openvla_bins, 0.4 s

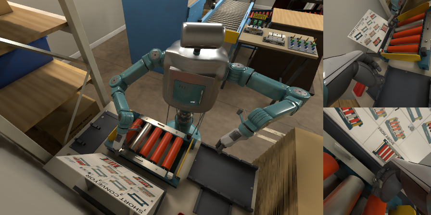R -237 258 922, -2 66 75, -47 66 -59, 0, tips 16 35 105, 19 57 107, 6 44 72. L 296 197 751, -2 65 76, 89 -33 31, 20, tips 15 -29 125, 21 -64 125, 4 -64 125. Base. Camera 941, 1 -65 -76

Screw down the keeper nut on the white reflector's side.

128 128 128 128 128 128 17 128 122 130 127 136 130 128 128 128 128 128 128 128 128 128 53 128 128 128 128 128 128 128 128 128 128 128 128
